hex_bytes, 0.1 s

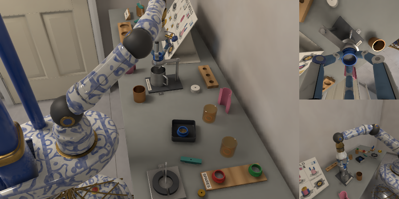R 20 744 1099, 0 100 1, -93 0 -37, 34, tips 0 -25 146, 23 13 147, -21 13 147. Base. Camera 1707, -2 68 73, 100 3 0

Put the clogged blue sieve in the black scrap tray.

8017FE821800800800DD2800800800800800800800800800800800800
